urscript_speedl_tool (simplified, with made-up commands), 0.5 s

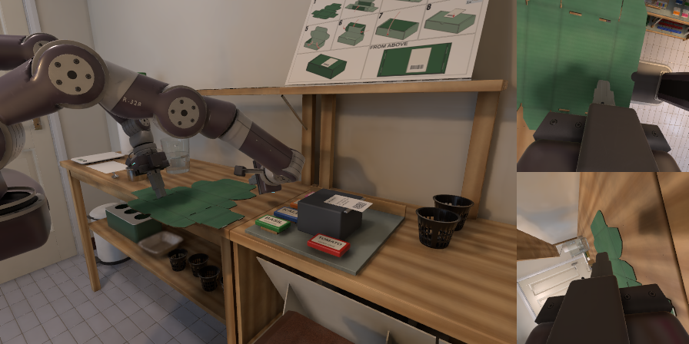R -19 260 836, -37 41 83, 17 91 -38, 0. L -303 294 839, 32 90 -28, -65 0 -76, 0. Base. Camera 1134, -1 27 96, 100 3 0

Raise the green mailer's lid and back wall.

right: speedl(in_tool([0.000, 0.000, 0.000, 0.00, 0.00, 0.00]), a=5)
right: rq_move(255)
left: speedl(in_tool([-0.011, 0.003, 0.039, 0.06, 0.00, 0.03]), a=5)
left: rq_move(50)
set_base([0.000, 0.000, 0.000])
